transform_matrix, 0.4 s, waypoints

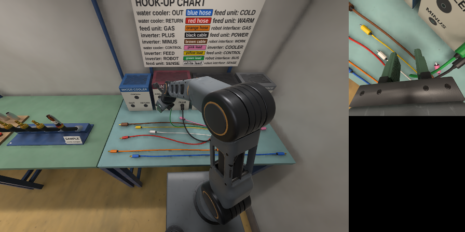R 499 222 139, 28 33 -90, 77 -64 1, 32. Base. Camera 17 164 628, 65 -2 -76, -3 -100 0
matrix: 0.569 0.772 0.285 0.499 0.695 -0.636 0.334 0.222 0.439 0.008 -0.898 0.139; gripper: 0.032
base: 0.000 0.000 0.000

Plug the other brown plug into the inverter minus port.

matrix: 0.251 0.960 0.123 0.483 0.873 -0.279 0.401 0.360 0.419 0.007 -0.908 0.093
